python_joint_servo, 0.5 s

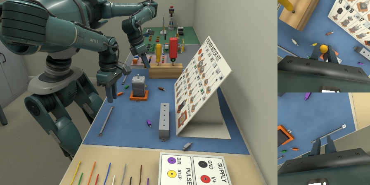R joints 105 35 -120 127 88 -67 89, 327 -123 110, -1 -2 -100, 0 -100 2, 22. L joints 86 45 -97 135 64 -97 127, 359 178 139, 28 20 -94, 60 -80 1, 25. Torso joints 390. Base. Camera 713 -721 516, -36 80 -48, 92 39 -5
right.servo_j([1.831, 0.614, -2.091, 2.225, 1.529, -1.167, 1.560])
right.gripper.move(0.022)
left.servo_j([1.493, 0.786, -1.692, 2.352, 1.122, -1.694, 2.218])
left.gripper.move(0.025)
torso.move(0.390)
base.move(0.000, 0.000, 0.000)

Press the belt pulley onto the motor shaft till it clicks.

right.servo_j([1.829, 0.612, -2.092, 2.223, 1.527, -1.166, 1.561])
left.servo_j([1.584, 0.503, -1.685, 2.294, 1.252, -1.718, 2.315])
left.gripper.move(0.000)
torso.move(0.391)
